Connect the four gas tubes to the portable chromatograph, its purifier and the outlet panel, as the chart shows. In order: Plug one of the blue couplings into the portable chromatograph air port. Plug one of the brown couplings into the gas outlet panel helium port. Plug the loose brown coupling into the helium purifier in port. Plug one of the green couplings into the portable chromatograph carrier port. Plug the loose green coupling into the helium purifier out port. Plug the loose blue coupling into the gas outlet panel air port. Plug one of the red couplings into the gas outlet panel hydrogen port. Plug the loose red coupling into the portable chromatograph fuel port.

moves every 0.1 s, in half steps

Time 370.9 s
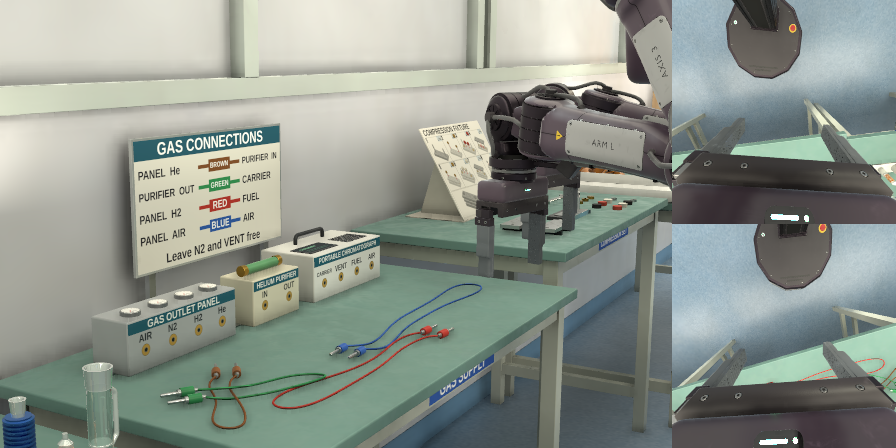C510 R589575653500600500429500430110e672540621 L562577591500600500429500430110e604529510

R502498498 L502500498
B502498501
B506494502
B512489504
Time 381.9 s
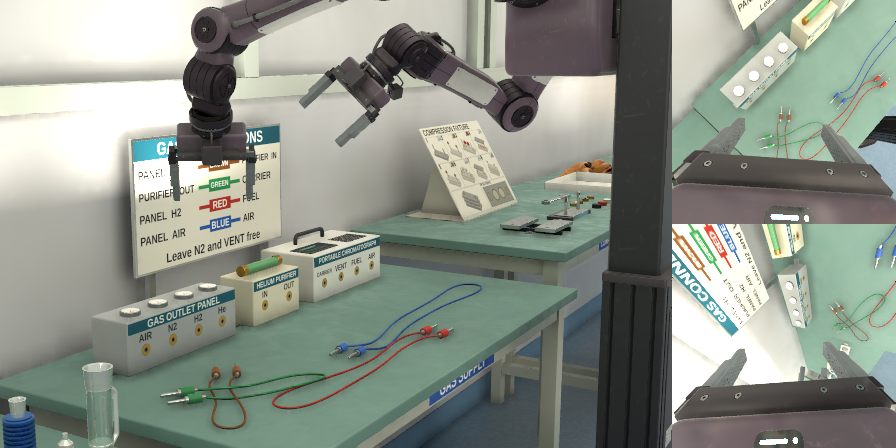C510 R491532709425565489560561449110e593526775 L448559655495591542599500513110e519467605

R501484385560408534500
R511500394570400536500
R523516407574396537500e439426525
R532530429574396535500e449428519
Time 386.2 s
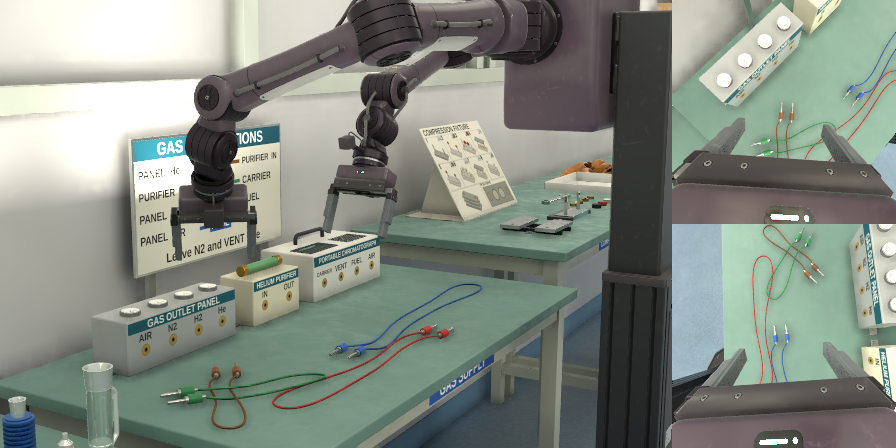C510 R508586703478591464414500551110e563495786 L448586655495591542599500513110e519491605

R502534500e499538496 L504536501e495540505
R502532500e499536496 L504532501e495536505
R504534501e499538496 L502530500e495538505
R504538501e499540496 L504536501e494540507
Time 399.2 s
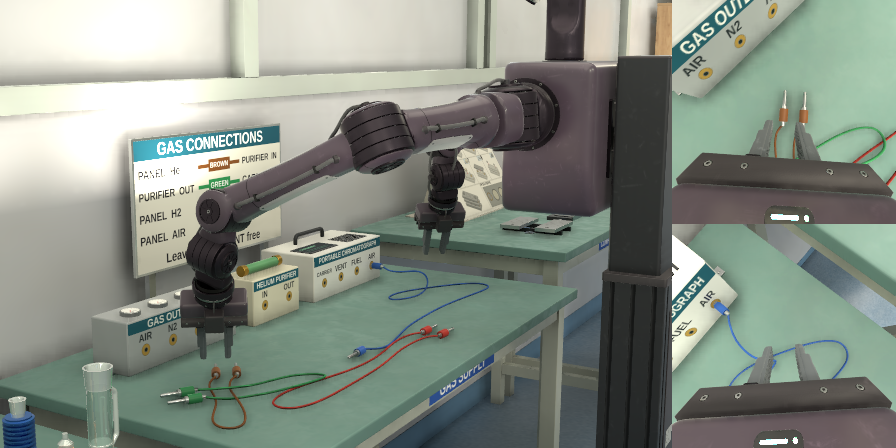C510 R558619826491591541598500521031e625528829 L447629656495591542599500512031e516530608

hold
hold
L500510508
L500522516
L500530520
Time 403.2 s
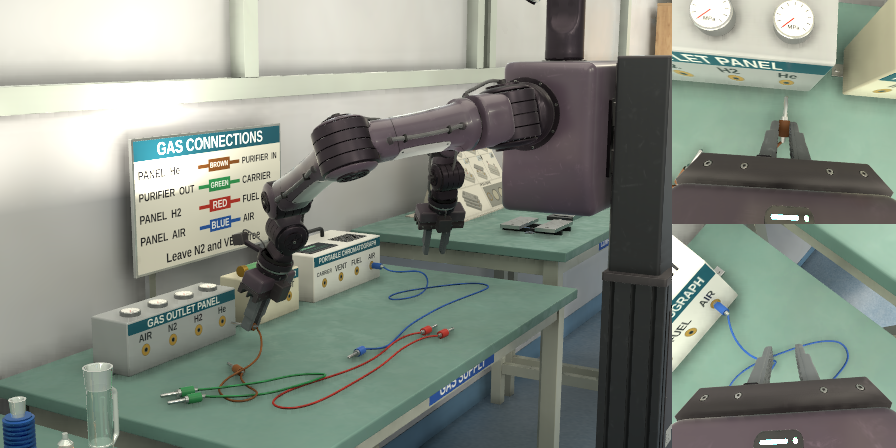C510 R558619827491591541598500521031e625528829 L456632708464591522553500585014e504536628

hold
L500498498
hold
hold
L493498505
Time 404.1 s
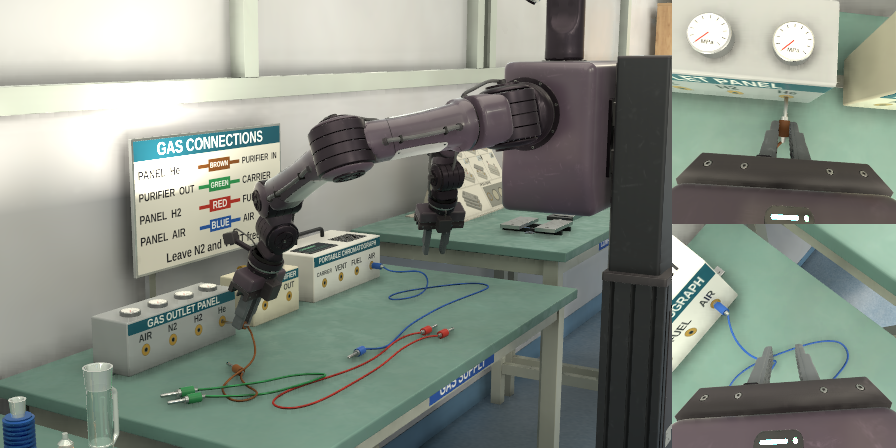C510 R558619827491591541598500521031e625528829 L451632711464591522553500585014e503537632

L481498510
L483496511
L481494512502500502500
L474494515
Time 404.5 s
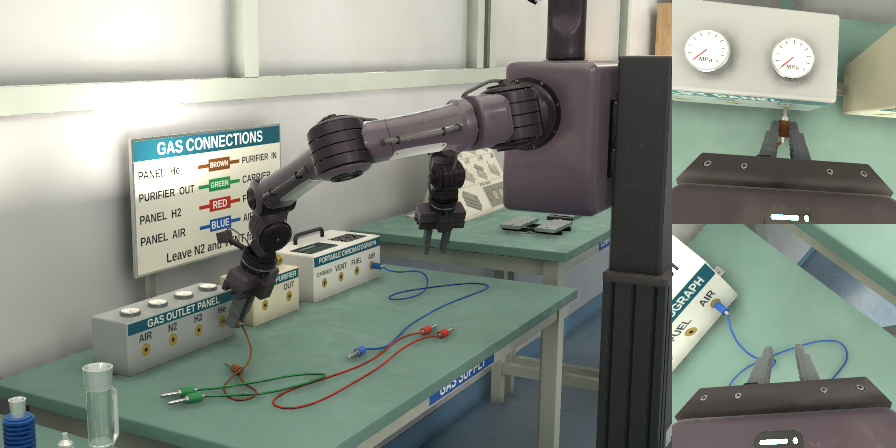C510 R559619826491591541598500521031e625528829 L448632713465591522553500585014e502537635

L474496517
L471494518
L465494521
hold
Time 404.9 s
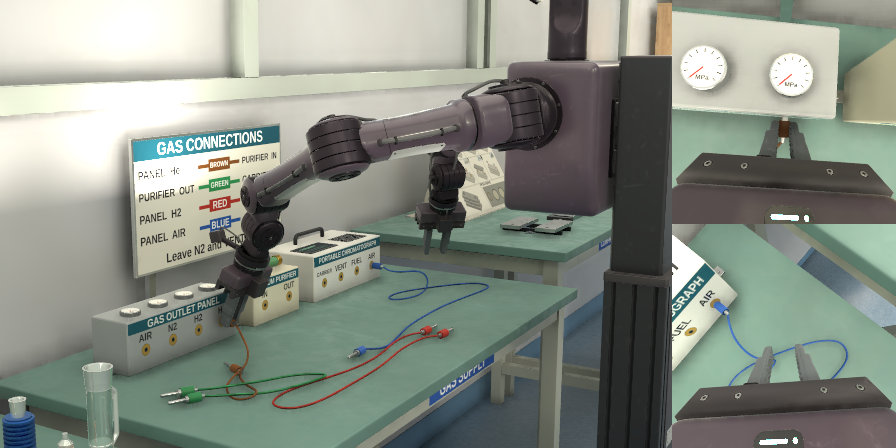C510 R559619826491591541598500521031e625528828 L445632715466592521553500585014e501537639

hold
hold
hold
L490496506
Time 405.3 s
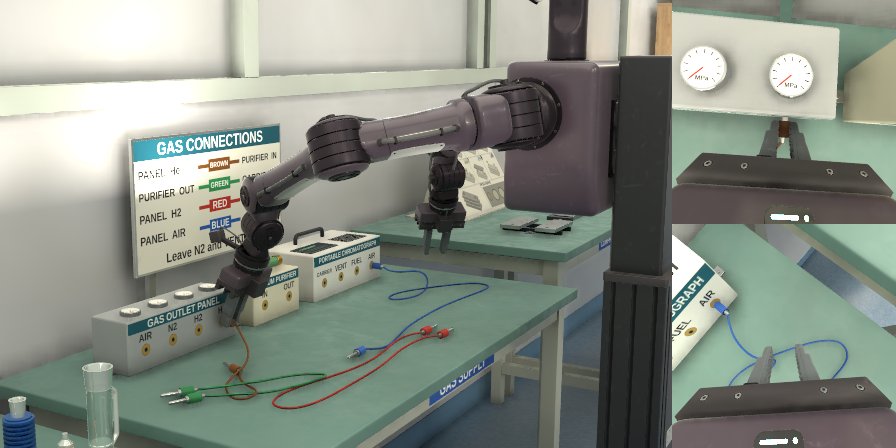C510 R559619826491591541598500521031e625528828 L445632715466591521553500585014e501537639

L498496502503500505517e501496494
L500496500e501496496
Le500500498
hold
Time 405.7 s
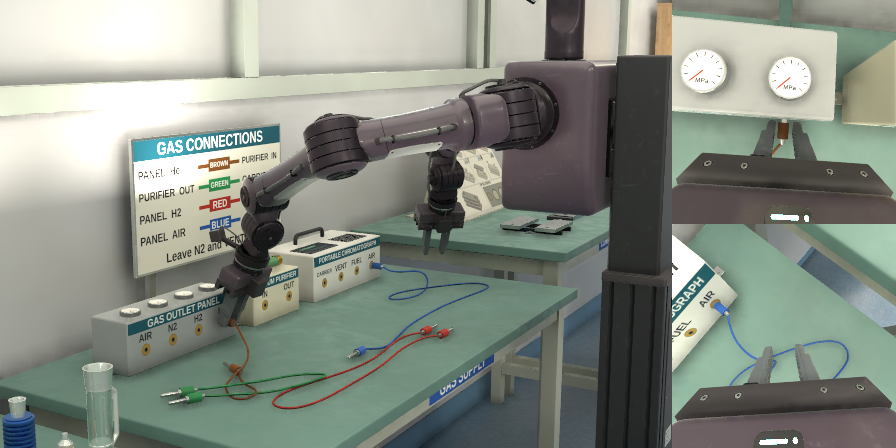C510 R558619827491591541598500521031e625528829 L445631715465591522553500585024e501537639

hold
hold
L505498497
L512490492
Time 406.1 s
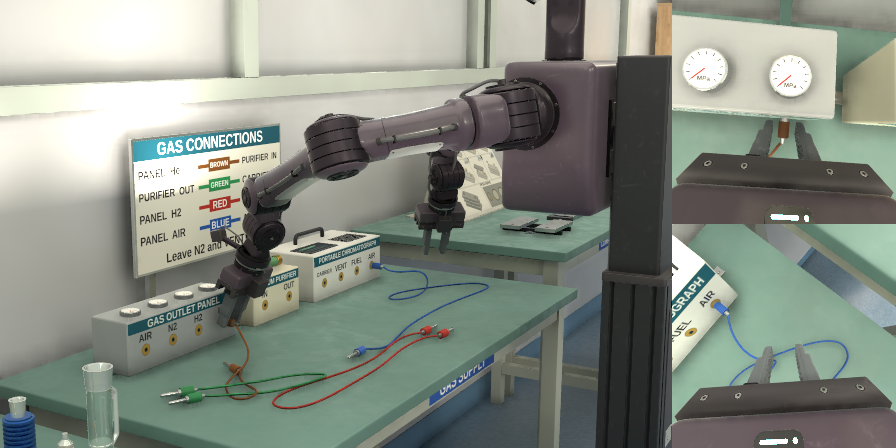C510 R558619827491591541598500521031e625528829 L446631715464591522553500585031e501537638

L524478485
L534468475
L539464462500502500500
L535470436500510500500
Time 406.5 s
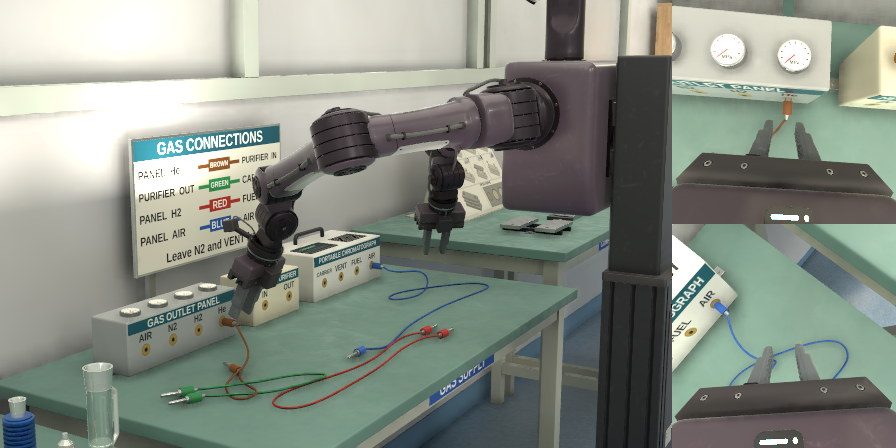C510 R558619827491591541598500521031e625528829 L452626709464591523554500584031e504534629

L525482413500518500500
L516494399500522500500
L511502394500524500500
L509508393500524498500
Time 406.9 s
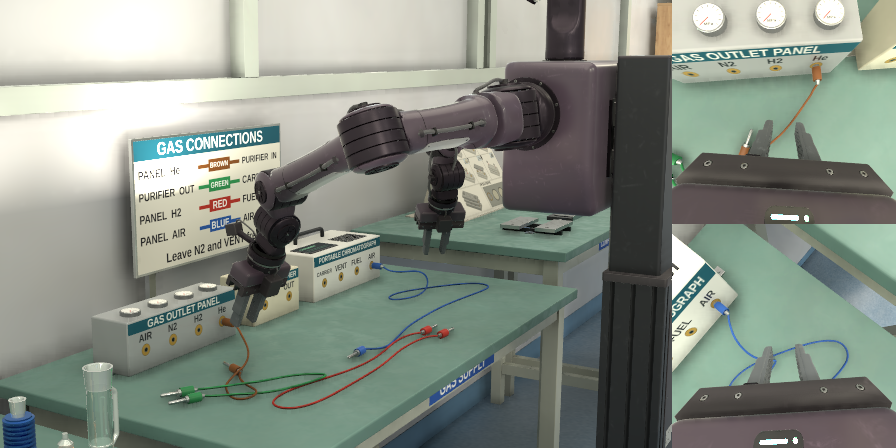C510 R558619826491591541598500521031e625528829 L456624686469590529568500574031e514531610

L509512395500522498500
L510518402500522500500
L509520414500520500500
L506518438500514500500
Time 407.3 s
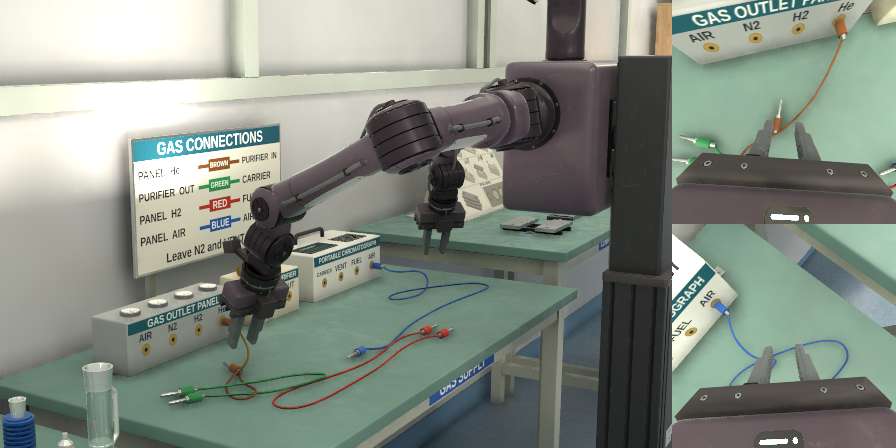C510 R558619826491591541598500521031e625528829 L457628665474591533578500562031e525529599

L505512460500508500500
L504504480500504500500
hold
hold
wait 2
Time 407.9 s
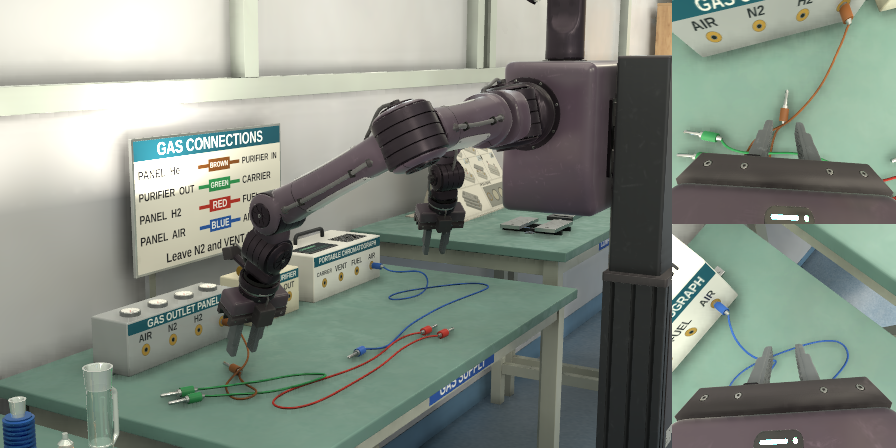C510 R558619826491591541598500521031e625528829 L457629662475591534580500560031e527529598

L493504511500502500493
L485512523
L476522536500504502500
L473528539500506502500
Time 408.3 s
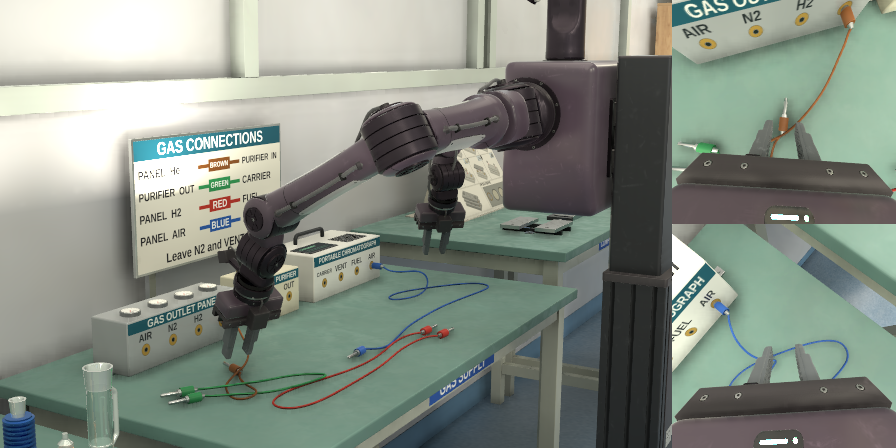C510 R558619826491591541598500521031e625528829 L454632666475591535581500558025e522531602

L483532529e461510536
L495532511
L503520495
L514510483
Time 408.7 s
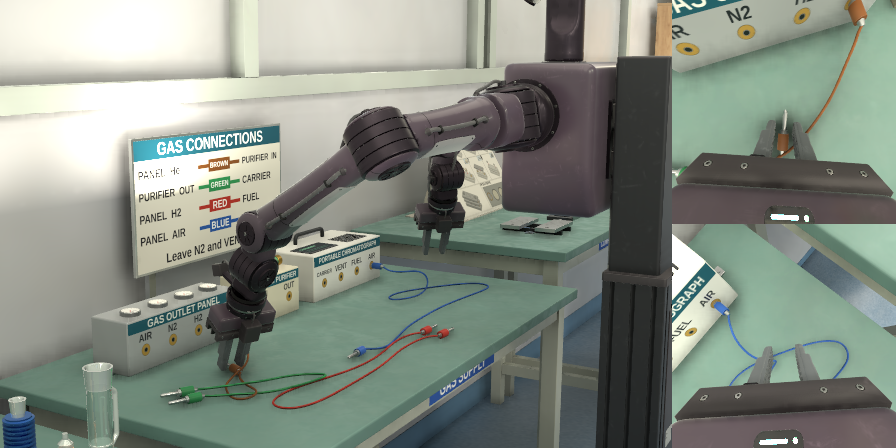C510 R558619827491591541598500521031e625528829 L451639670476591535582500557024e517532607

L517502479
L516500483
L510500490
hold
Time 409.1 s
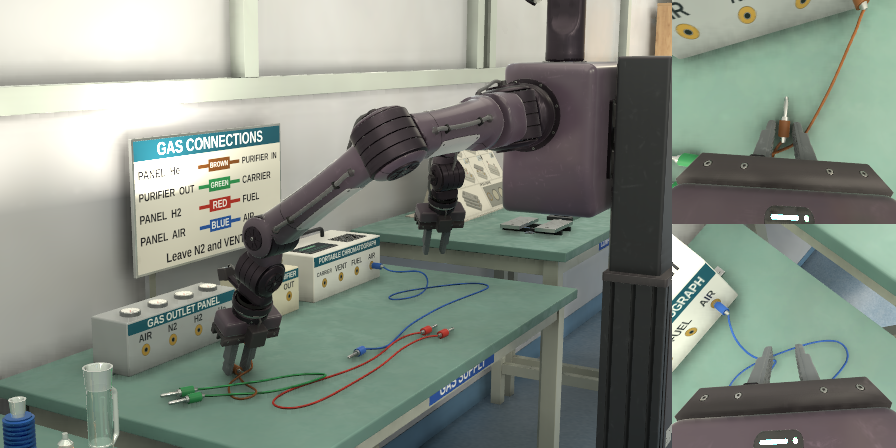C510 R558619826491591541598500521031e625528829 L454640666476590535582500557024e520532604

hold
L502498500500500500476
hold
hold
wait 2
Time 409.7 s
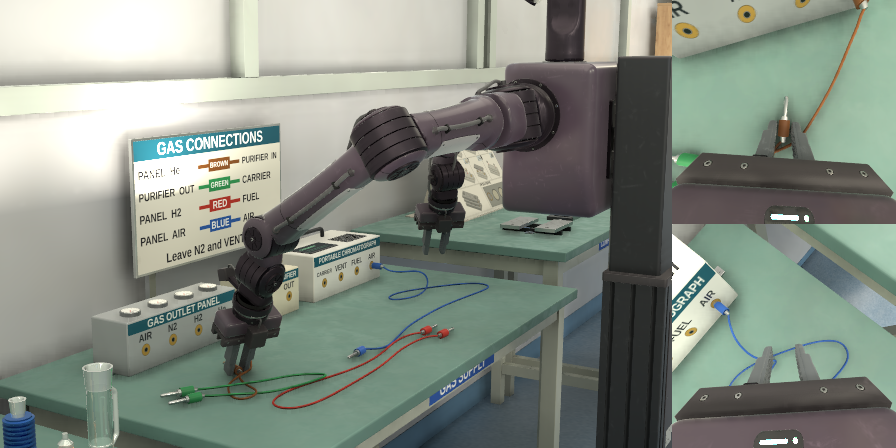C510 R558619826491591541598500521031e625528829 L454640666476590535582500557015e520532604

hold
hold
hold
L502480498
L504460501
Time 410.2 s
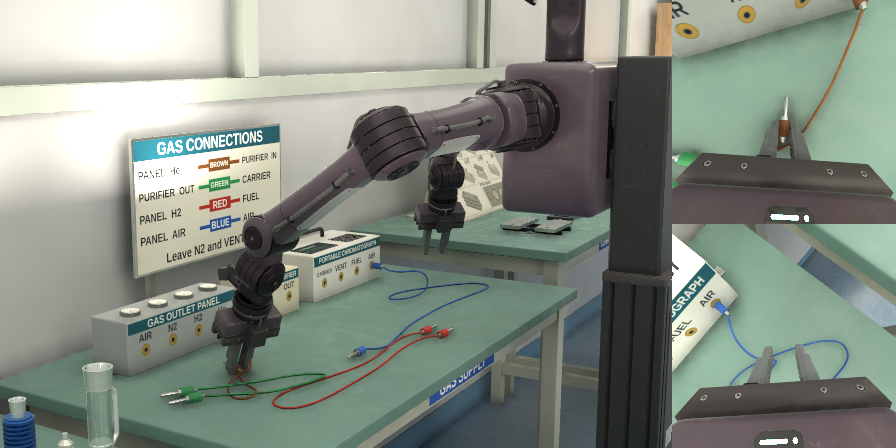C510 R558619826491591541598500521031e625528829 L454639666476591535582500557014e520532604

L509442516500498500500
L518436539500494500500
L530454568500488500500
L543482594498484500500
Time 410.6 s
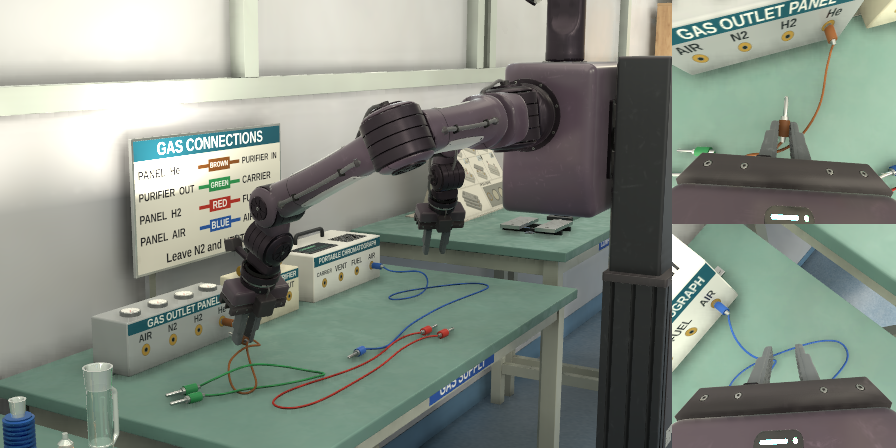C510 R558619826491591541598500521031e625528829 L458627674474590534579500561014e522530602

L546496607498482500500
L546498607500482500500
L548498605502482500500e449506564
L551498603500482500500e445506574
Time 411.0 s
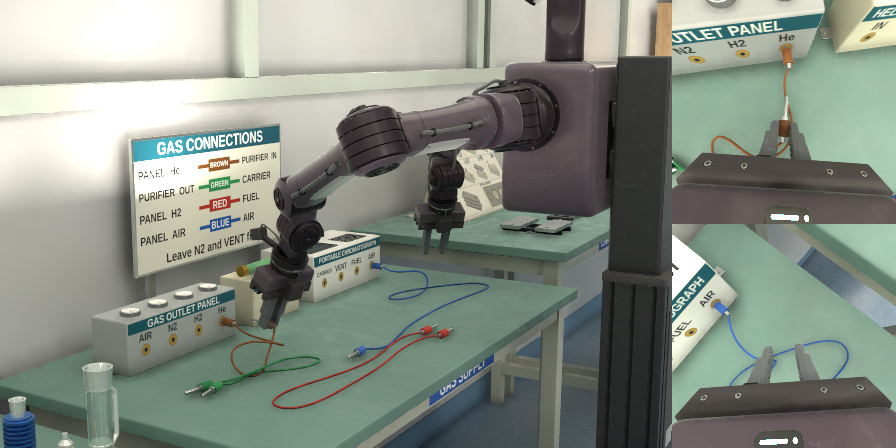C510 R558619827491591541598500521031e625528829 L467627694470591530571500570014e513532612

L548498605500482500500
L546500605500482500500
L544500604500482500500
L539502603500482500500
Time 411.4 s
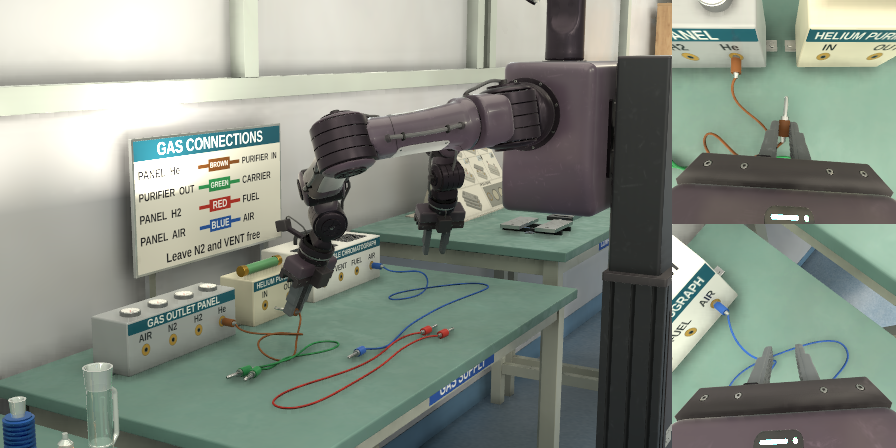C510 R558619827491591541598500521031e625528829 L477627717467591526561500579014e502535633

L516510594500486500500
L491518578500490500500
L474520552
L473514529502498500500
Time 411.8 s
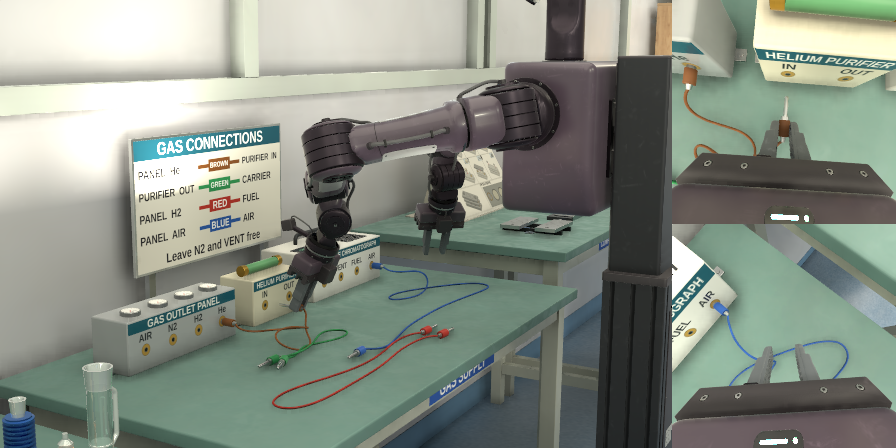C510 R558619827491591541598500521031e625528829 L478631738464591522553501585014e499540652

L484508509
hold
hold
L502498498
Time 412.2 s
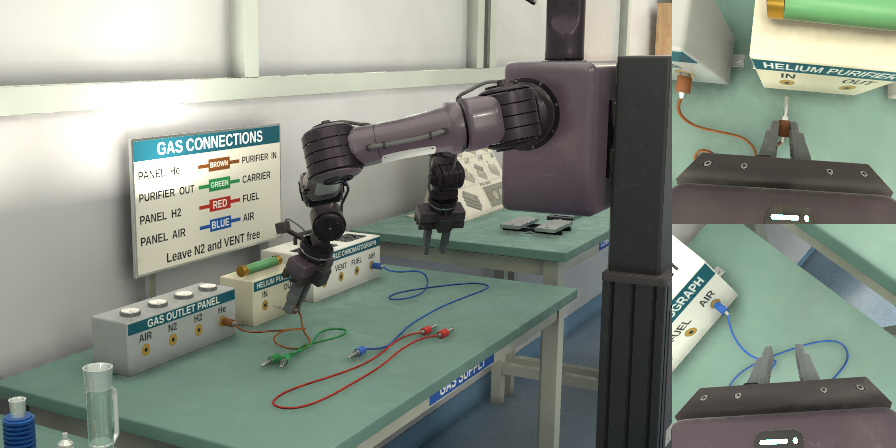C510 R558619827491591541598500521031e625528829 L475632739464591522553500585014e499541653

hold
hold
hold
L491498502
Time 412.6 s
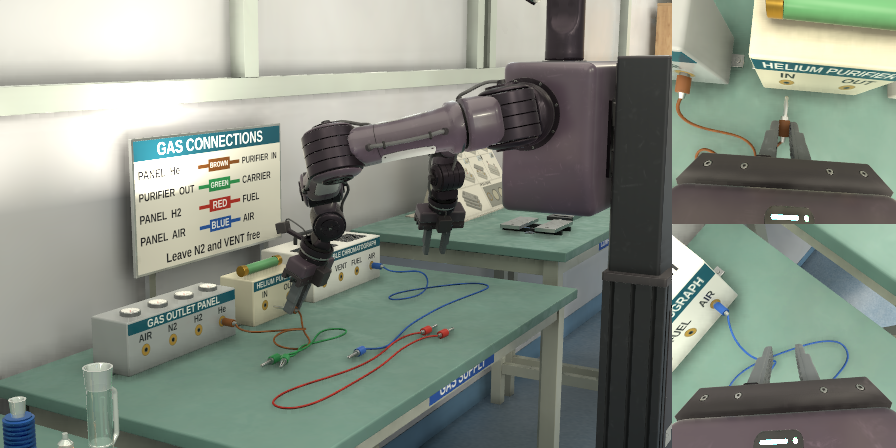C510 R558619827491591541598500521031e625528829 L475632739464591522553500585014e499541653

L482498508
L479498512
L479498512
L481498510
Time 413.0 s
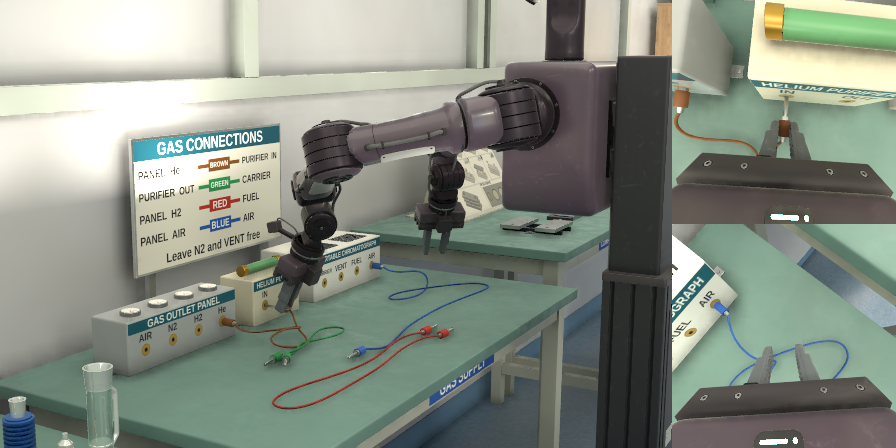C510 R558619827491591541598500521031e625528829 L471632742465591522553500585014e499541656

L481496510
L477496513502500502500
L479496512
L477496513
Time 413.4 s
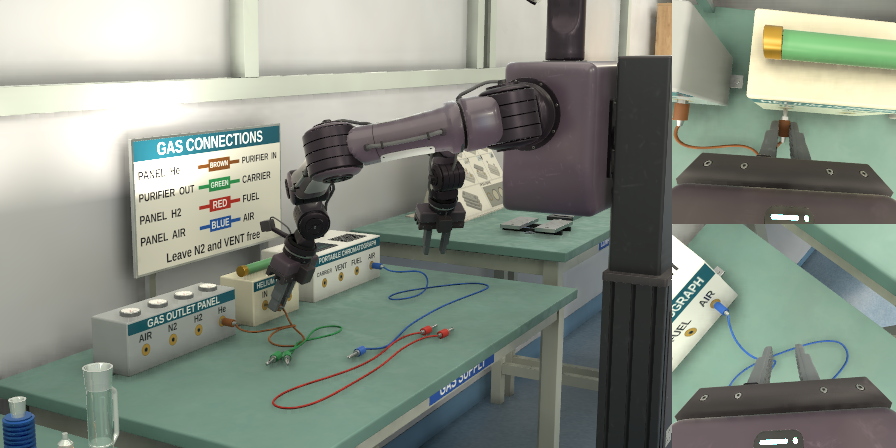C510 R558619827491591541598500521031e625528829 L467632744464591522553500585014e499541659

L477494513
L471496518
L467496521
L474496515
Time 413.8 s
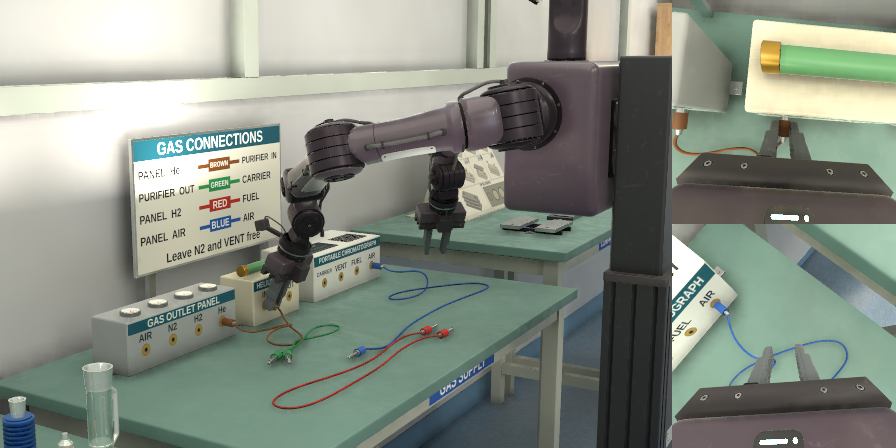C510 R559619826491591541598500521031e625528828 L465632746465591521553501585014e499541662

L481494510505500505500e499494504
hold
hold
L490496506
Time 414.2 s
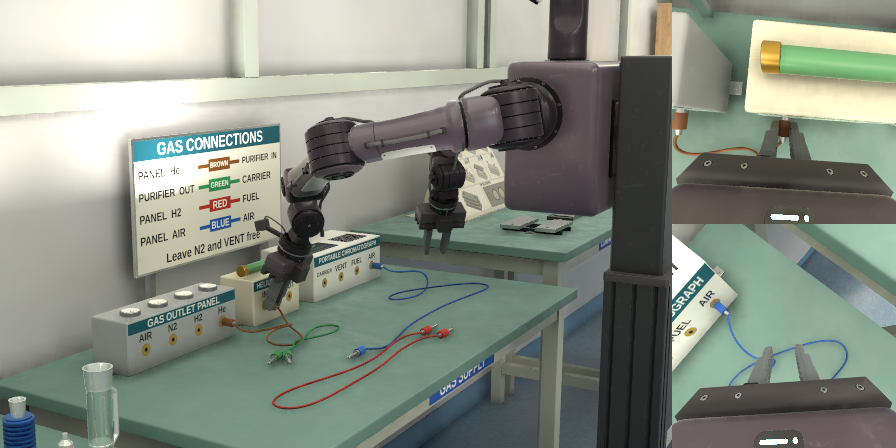C510 R559619826491591541598500521031e625528828 L465632746465591521553501585014e499540662

L500496502503500503517
L500496500
hold
hold
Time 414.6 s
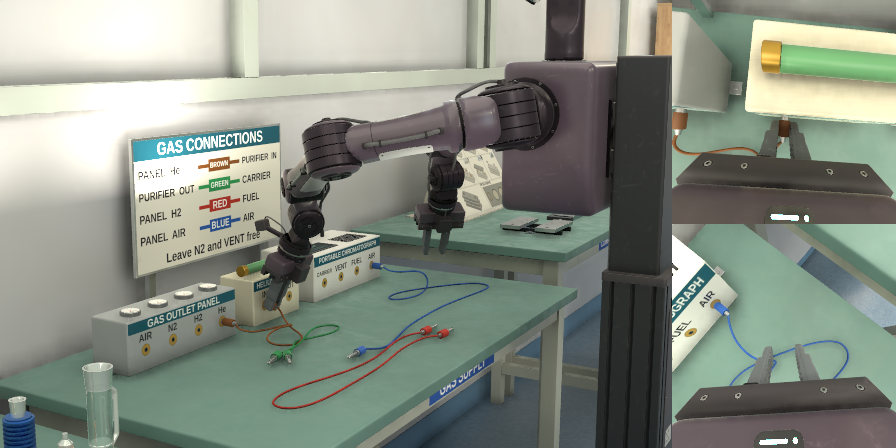C510 R558619827491591541598500521031e625528829 L465632746465591522553500585017e499540661

L500496502502500502500
hold
L505496495
L513488489
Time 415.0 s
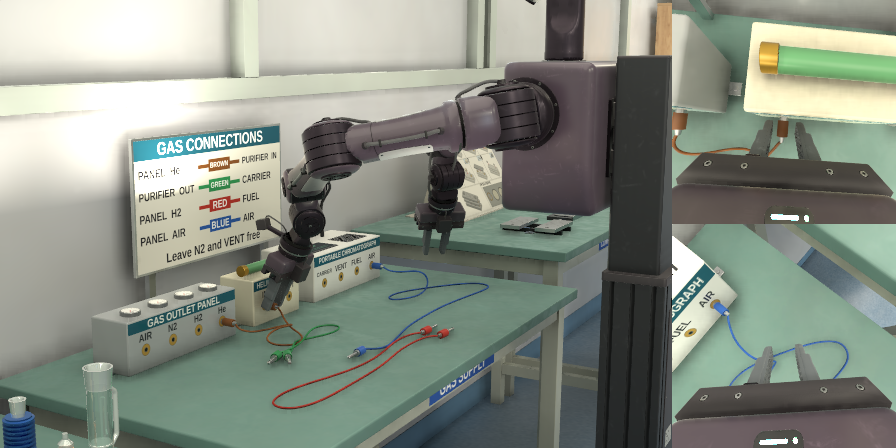C510 R558619827491591541598500521031e625528829 L465631746464591522553500585031e499540661

L524476483
L537464471500494500500
L542460460500486500500
L529472451500470500500
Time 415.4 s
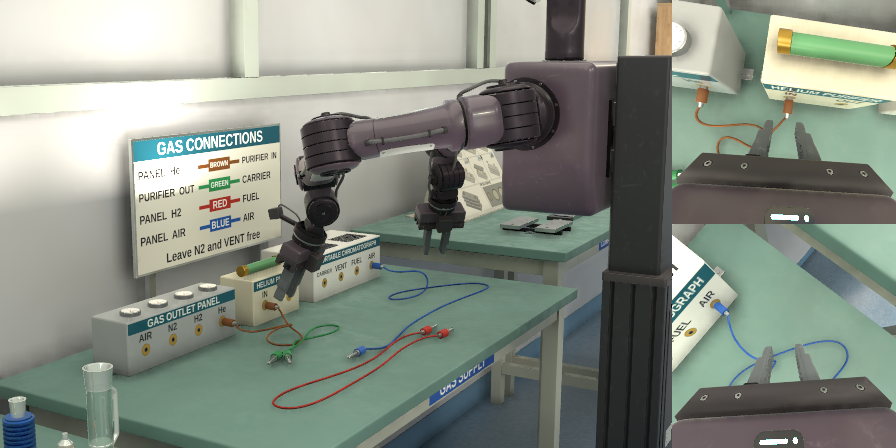C510 R558619827491591541598500521031e625528829 L472624739462590520546500589031e498537654

L510488445500452500500
L500498443500444498500
L498500442500442500500
L498500442498442500500e498492520
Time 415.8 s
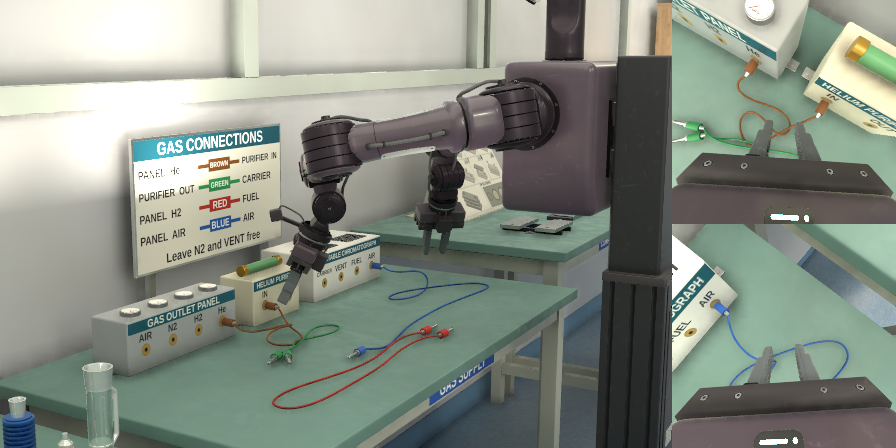C510 R558619827491591541598500521031e625528829 L472623726458591503506500600031e499539653

L498500442498442500500e494470527
L498500442500440500500e494462527
L500500443500440500500e494460525
L502500443500442500500e498460528
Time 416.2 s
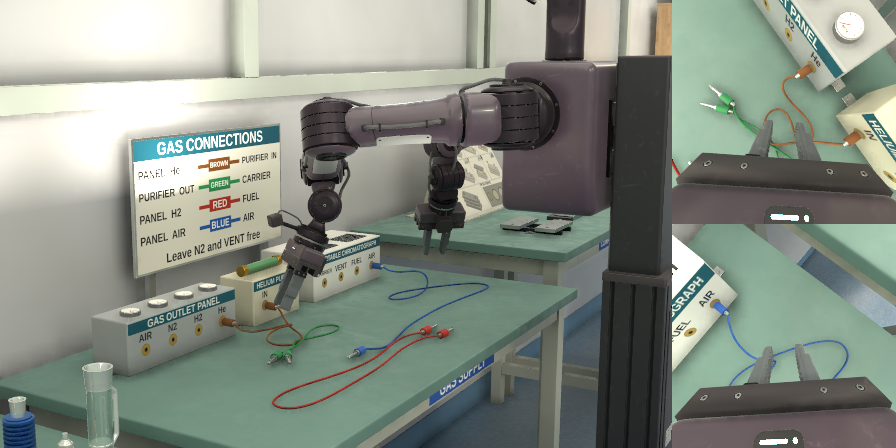C510 R558619827491591541598500521031e625528829 L472624716460591487467499594031e498531658

Re496500499 L500502443500442500500e500462529
Re496502501 L502506443498442500500e500466527
L502510443498442500500e503472525
L504512446500442500500e501486515
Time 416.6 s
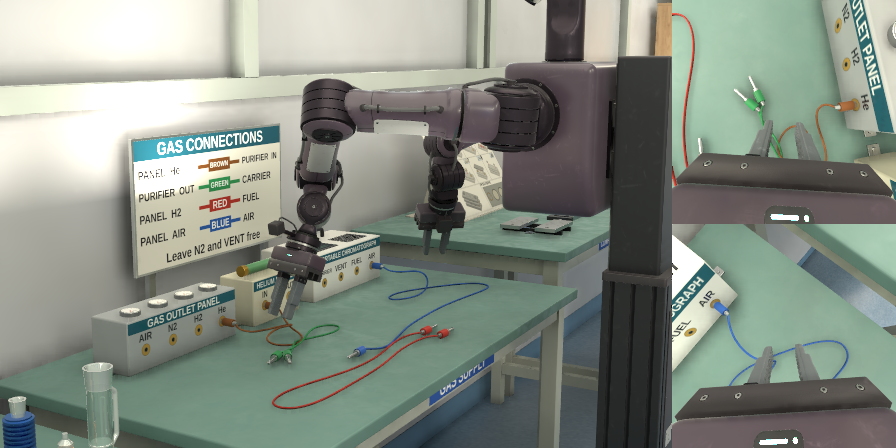C510 R558619827491591541598500521031e625528829 L472625704470590470430500571031e498523662

L504514446500442500500e501496506
L503514448500446500500e501500506
L504514456500452500500e500508500
L503506468500464500500e499510494
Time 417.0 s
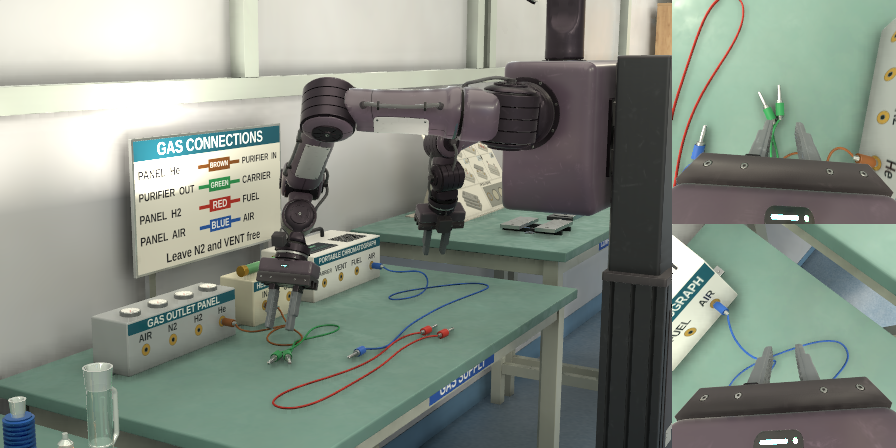C510 R558619827491591541598500521031e625528829 L472629692485591460406500534031e498523662

L503504478500476500500e500510500
L503502486500488500500
hold
hold
hold
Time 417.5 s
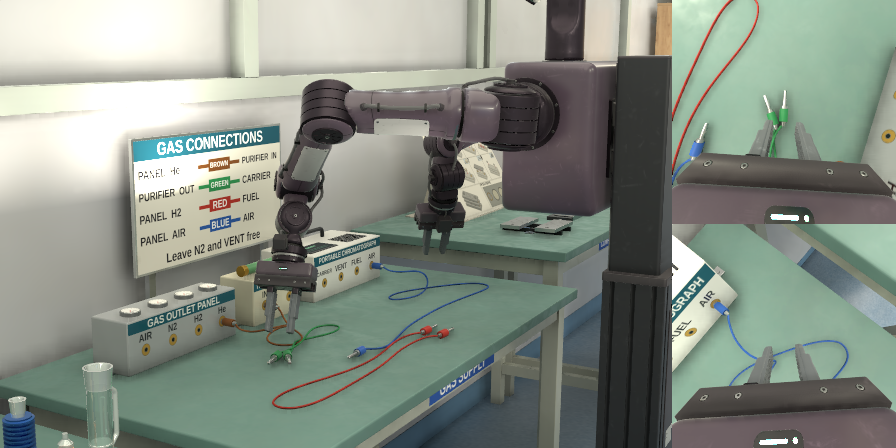C510 R558619827491591541598500521031e625528829 L472629690488591459404500527031e498524661

L497506485500500500490
L495516468
L492526453
L491532449
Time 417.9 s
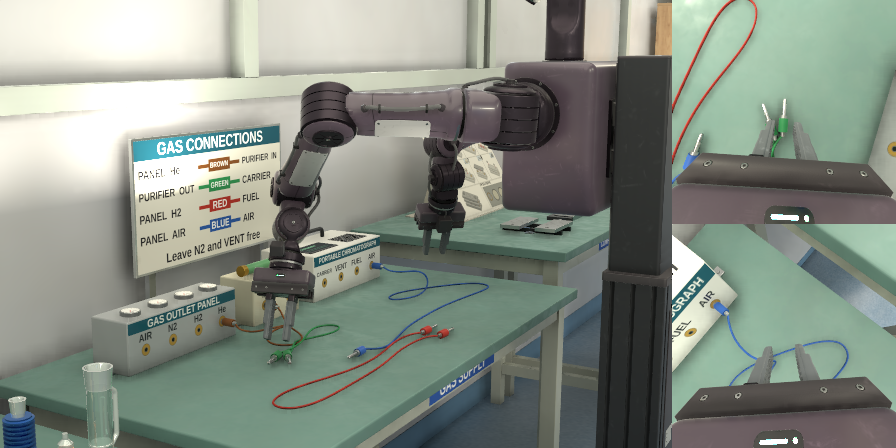C510 R558619827491591541598500521031e625528829 L471632684488591459404500527021e497525657

L493536466
L498534489
L506520510
L507506522
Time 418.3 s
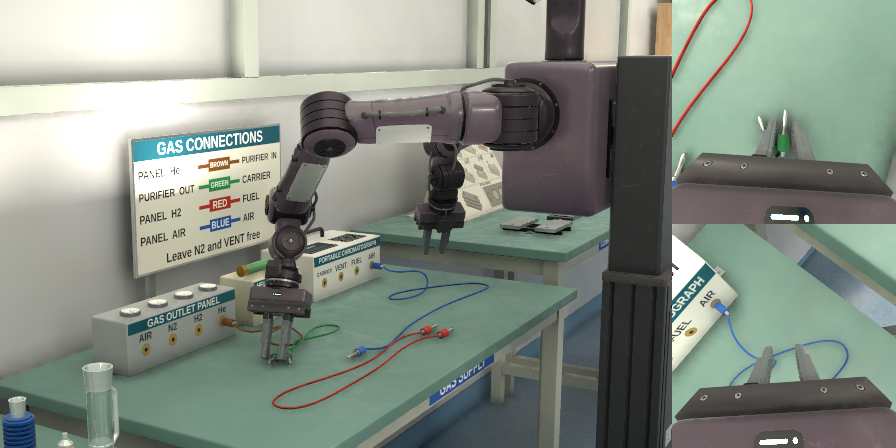C510 R558619827491591541598500521031e625528829 L470639681488590459404500527021e497529656

L509502525
L507502522
L505502513
hold
